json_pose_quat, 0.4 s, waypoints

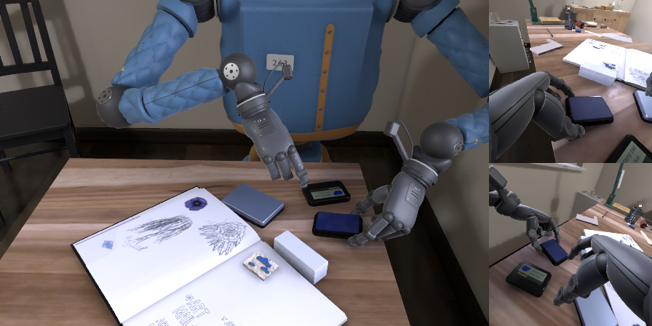R 448 -31 82, -10 34 -94, 97 26 -1, 47, tips 17 1 126, 27 86 121, 6 44 75, -13 40 66. L 527 94 13, -12 -63 -77, -99 9 9, 38, tips 16 -9 124, 27 -82 125, 6 -45 64, -14 -43 56. Camera 1109 -91 570, -82 -4 -58, -4 100 -1
{"right": {"position": [0.448, -0.031, 0.082], "rotation": [0.145, -0.600, -0.780, -0.104], "gripper": 0.047, "thumb": [0.017, 0.001, 0.126], "index": [0.027, 0.086, 0.121], "middle": [0.006, 0.044, 0.075], "ring": [-0.013, 0.040, 0.066]}, "left": {"position": [0.527, 0.094, 0.013], "rotation": [0.278, 0.644, -0.685, 0.199], "gripper": 0.038, "thumb": [0.016, -0.009, 0.124], "index": [0.027, -0.082, 0.125], "middle": [0.006, -0.045, 0.064], "ring": [-0.014, -0.043, 0.056]}}

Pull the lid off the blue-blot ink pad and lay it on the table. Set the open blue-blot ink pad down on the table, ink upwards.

{"right": {"position": [0.506, -0.058, 0.089], "rotation": [0.093, -0.555, -0.823, -0.068], "gripper": 0.039, "thumb": [0.017, 0.008, 0.117], "index": [0.027, 0.083, 0.115], "middle": [0.006, 0.043, 0.075]}, "left": {"position": [0.527, 0.093, 0.013], "gripper": 0.044, "thumb": [0.016, -0.004, 0.124], "index": [0.027, -0.087, 0.125], "middle": [0.006, -0.045, 0.065], "ring": [-0.013, -0.042, 0.057]}}
